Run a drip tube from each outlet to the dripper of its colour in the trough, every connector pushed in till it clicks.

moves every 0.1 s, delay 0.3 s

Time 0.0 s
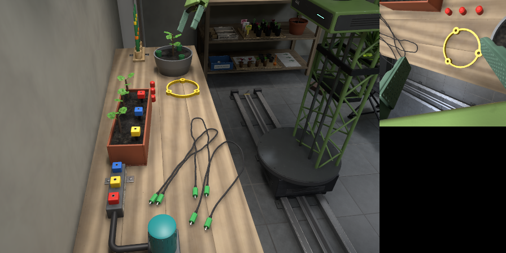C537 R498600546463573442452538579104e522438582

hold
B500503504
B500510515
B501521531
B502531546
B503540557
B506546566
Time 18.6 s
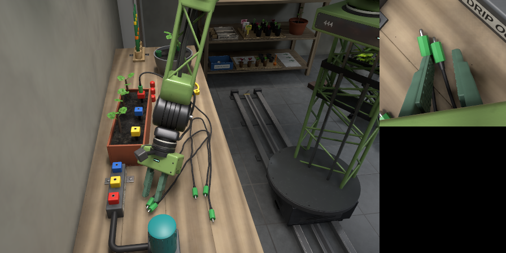C537 R474660378476582449410501544027e525500434

R499503500500500501506
R501503499
R504502498
R507503496
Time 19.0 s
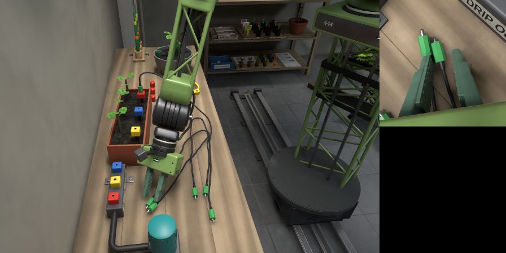C537 R474660378476582449410501544027e525500434

R508502496501500500500
R505495498
R502489499
R498486501
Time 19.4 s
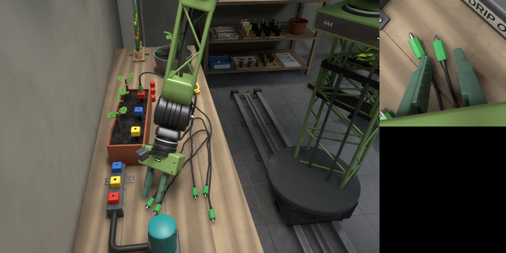C537 R475660377475582448410501544032e525500433

R495488502
R495493501
hold
hold
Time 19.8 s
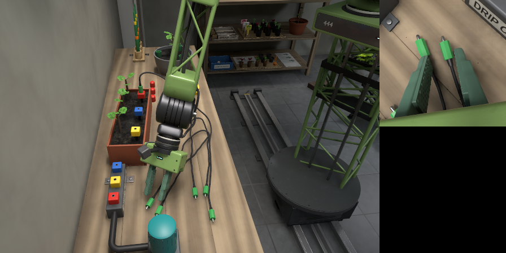C537 R476656377475582449410501544033e527496433

hold
R499507499500496501494
R498513497500492501500
R497515495
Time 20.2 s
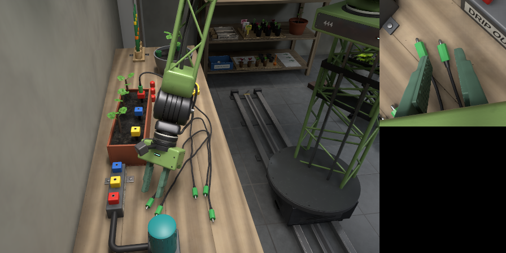C537 R475654377475582449410501544033e527495434

R497511494499498500500
R499507494
R498505496
hold
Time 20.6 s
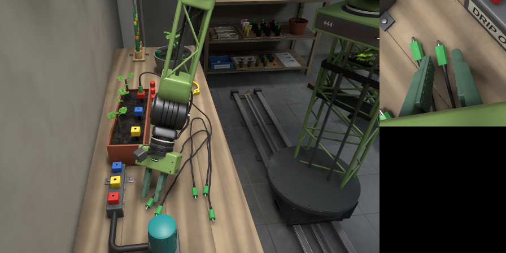C537 R474659376478582447407500538027e525499434

hold
hold
R500500500500500500474
hold
hold
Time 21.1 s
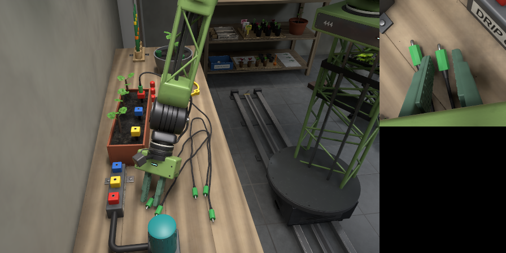C537 R473660374479582447407500538027e524502433

hold
hold
hold
R500496500501499501500
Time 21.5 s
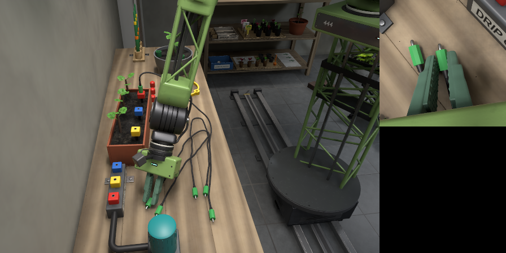C537 R473660374479582447407500538014e524502433

R500490500503497502500
R500484501506495504500
R499481503510492506500
R500481507512490508500
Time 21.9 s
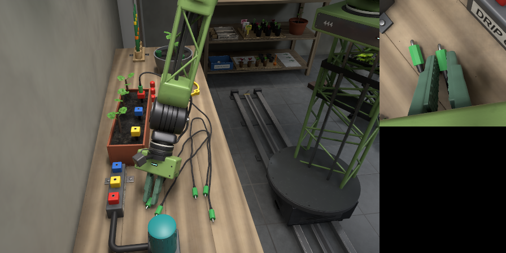C537 R473660374478582447407500537013e525502433

R499480511514489508500
R499480516515490508500
R498480520515490507500
R498482526515490507500
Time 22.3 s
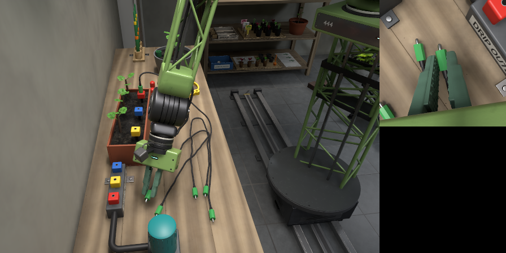C537 R473653376477586455404488526013e528493432

R496484530516491507500
R497486532516491507500
R497487533516491506500
R497487536517491506500
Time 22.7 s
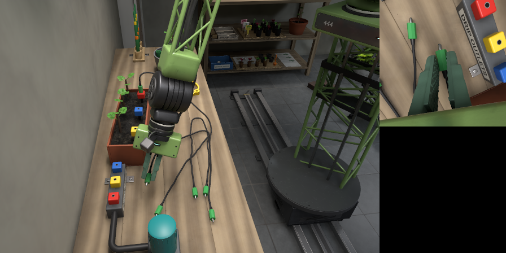C537 R472644384473592470404474506013e532483433

R497487537517492506500
R497486536517492506500
R497486536517491505500
R497487536517492505500
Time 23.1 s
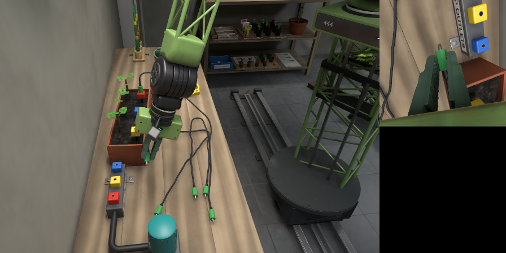C537 R471638398467594488407466486013e535476436

R497486536517492505500
R497486535518492505500
R497486535518491504500
R496488534517492504500
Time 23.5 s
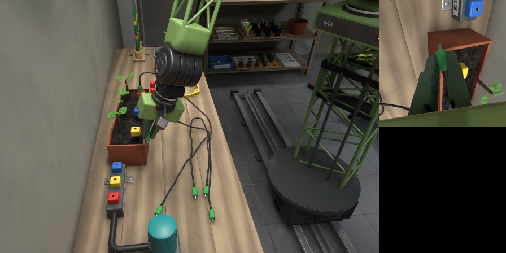C537 R470632414460592506413465466013e536470438

R495488533517492504500
R493490531517492505500
R491493530518492504500
R489496528518492504500
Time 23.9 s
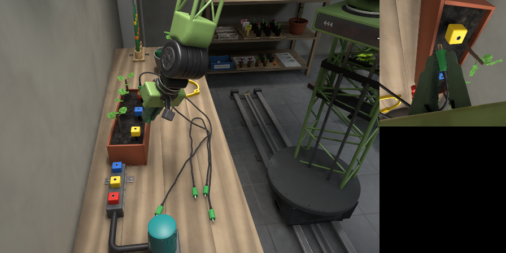C537 R468626429453585523420471447013e537466440

R487498524517492504500
R487501520517492505500
R487503516516492504500
R489503511514492504500
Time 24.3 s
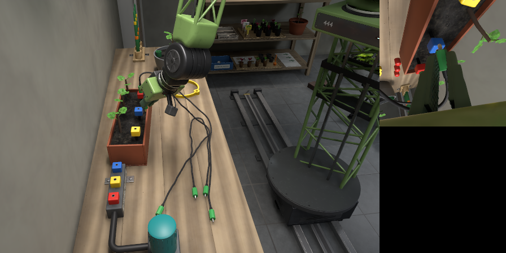C537 R465623442445575537429482431013e535468441

R492502508511494503500
R494502505507496502500
R495503503504498501500
R497502502
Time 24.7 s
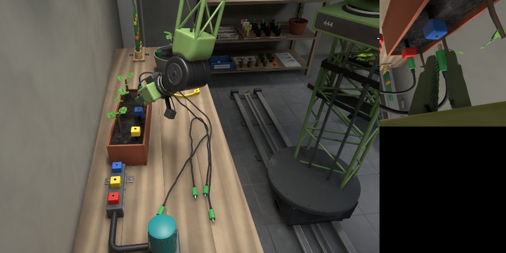C537 R460623449436562546439496421013e532475440

R499501501
hold
hold
hold
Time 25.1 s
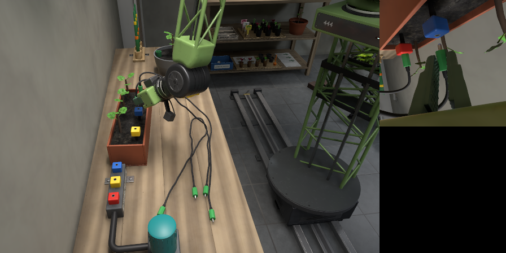C537 R457624450433557548442500419013e530478440

R500504500
R500507500500500501500
R500509500
R500507500
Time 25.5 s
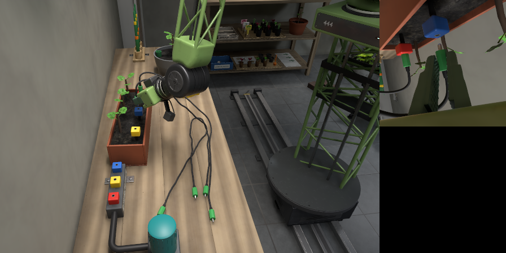C537 R457624451433557548442500419013e530478440

R500507500
R500508500
R500510500
R500511500500500499500
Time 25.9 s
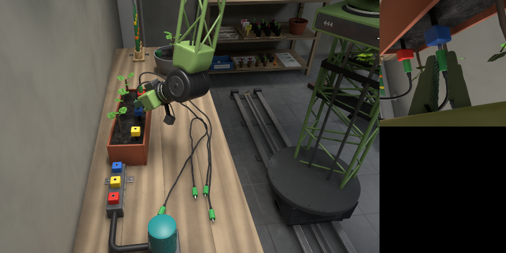C537 R457627451433557548442500419013e529481439

R500513500
R500514500
R500513500
R500513500
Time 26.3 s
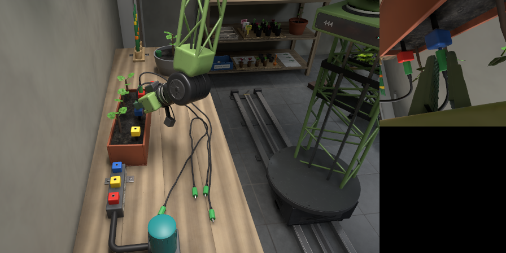C537 R458629451432555548442500419013e529483438

R500515500
R500514500
R500508500
R500502500
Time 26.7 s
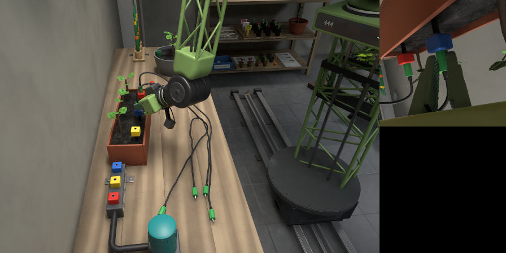C537 R457630451432554549442500419013e528485438

R500500500
hold
hold
R500500500500500500510
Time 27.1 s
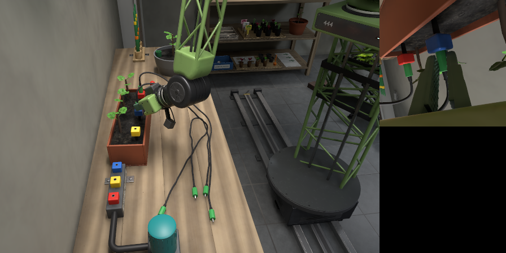C537 R457630451432555549442500419013e528484438

hold
hold
hold
R504497497
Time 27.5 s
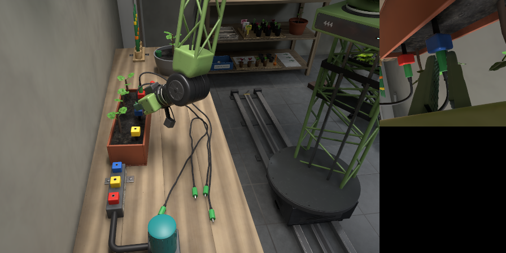C537 R457630451433556548442500419014e528484439

R511492492499499499500
R517489487496500497500
R519490485490502495500
R518494483485504494500
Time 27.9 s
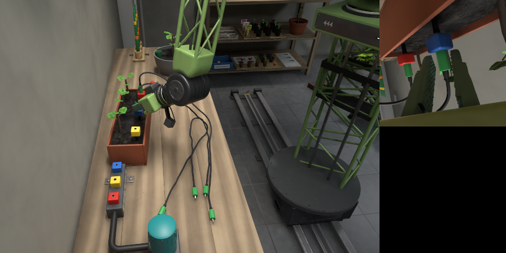C537 R458629450433556548442500419023e529483438

R519499481484505493500
R519503478484505492500
R520507477483506491500
R520508476483506491500
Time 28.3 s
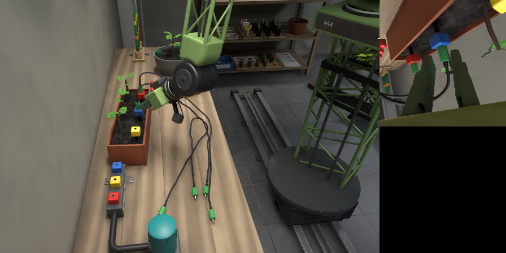C537 R465626444437566541440493420023e534474438

R520511475484506491500
R520513474484506491500
R519513474484506491500
R519513474484506490500
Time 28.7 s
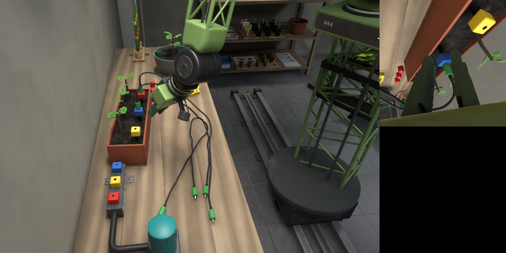C537 R474628434449581528432482429023e538467438

R520514473484506490500
R520514473485506490500
R520514473485506490500
R519513474485507490500
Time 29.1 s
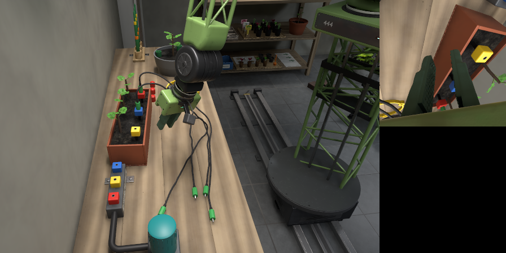C537 R482633423462592512423476441023e539467438

R518513475485507490500
R517513476485507489500
R517513477486507489500
R516512478486508489500
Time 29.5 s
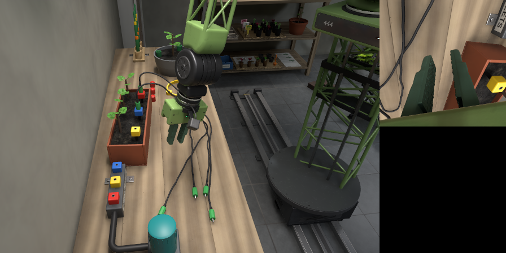C537 R490639411475597495415475454023e538469437

R515511478486508489500
R513512480486508489500
R511512482486508489500
R509511484487509490500
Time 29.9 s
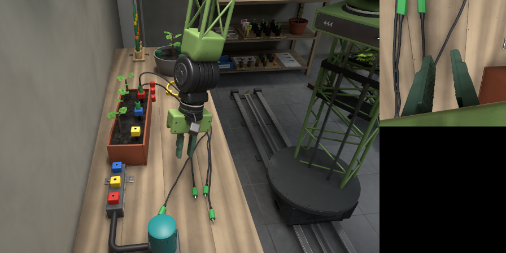C537 R498644401488596477407481469023e535473437

R507510487488509490500
R505509490489507491500
R502506494491505493500
R501505496494504496500
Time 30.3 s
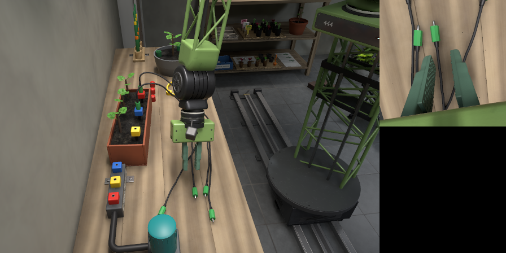C537 R502648393498591459402491484023e531480437

R501504496497502498500
R501504497499501499500
hold
hold
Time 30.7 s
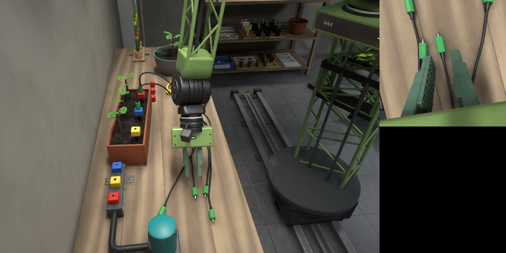C537 R504651389503585447400499493023e527486439

hold
R500508495
R500515489499500500500
R501518487
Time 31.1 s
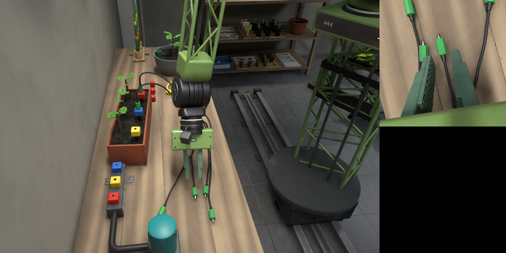C537 R504652389503584447400500494023e527487438

R501515490
R501510494
R500507496
hold
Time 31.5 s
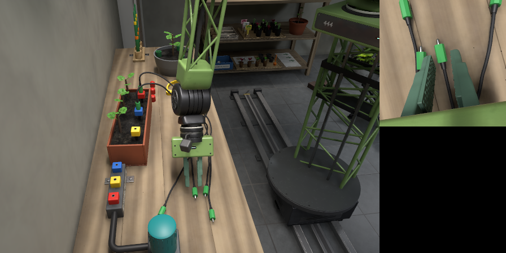C537 R504657385503584446400500494023e526492436

hold
R500500501
hold
hold
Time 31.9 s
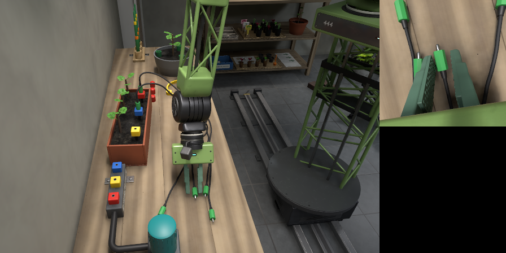C537 R504660383503584446400500494023e526495434

hold
R500500500500500500477
hold
hold
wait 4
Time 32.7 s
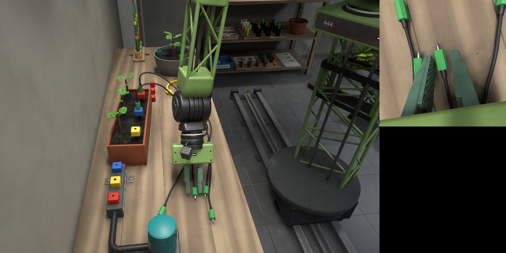C537 R504660383503584446400500494023e526495434

hold
R500497500501499501500
R500490500502498502500
R499485500505496505500
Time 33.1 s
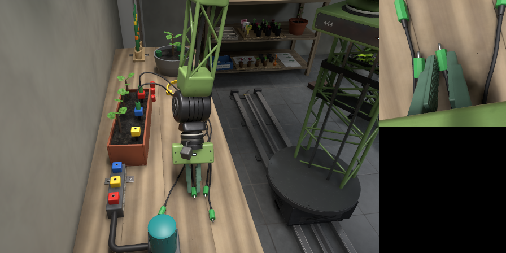C537 R504660383503584446400500494014e526495434

R499484502508493508500
R497484503511491511500
R495482505512491512500
R491481508513491512500
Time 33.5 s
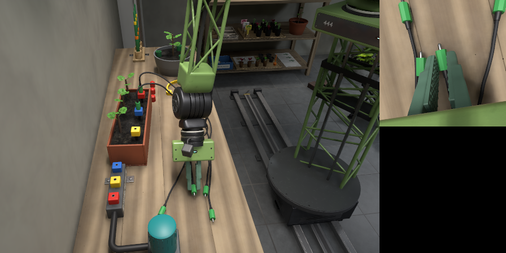C537 R504657383502586449400497491013e528491433

R488481511513492512500
R485482513513493511500
R483483515513493511500
R480484517514493512500
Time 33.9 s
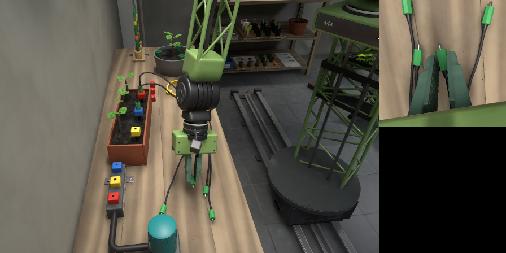C537 R502650386493593464404483476013e535481431

R479485519514493512500
R478486519514493511500
R476486520515494511500
R476486520515495511500
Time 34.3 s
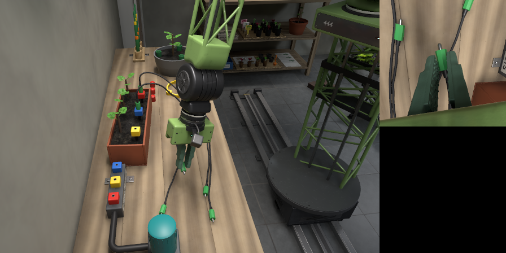C537 R495642392481596481411474462013e540473430

R476485520515495511500
R476485520516494511500
R477486520516494510500
R478486520516495510500
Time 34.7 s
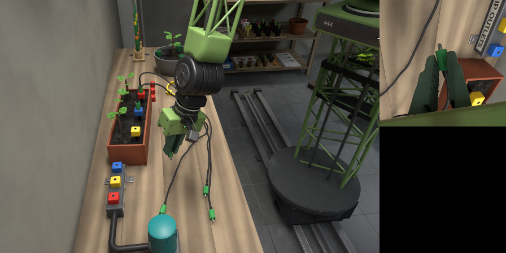C537 R485636401467594498420471448013e542470430

R478487520517496509500
R479487518517496509500
R480489517517496509500
R481490517517496509500
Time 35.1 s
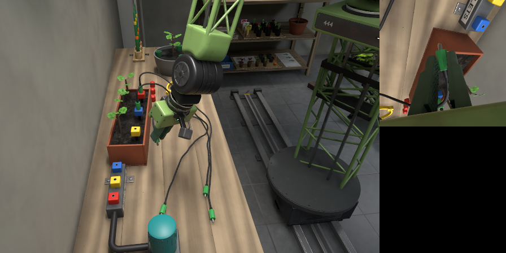C537 R475630410453587516429473435013e543470430

R481492516517496508500
R483494514517497508500
R485497513517497507500
R489499510515497506500
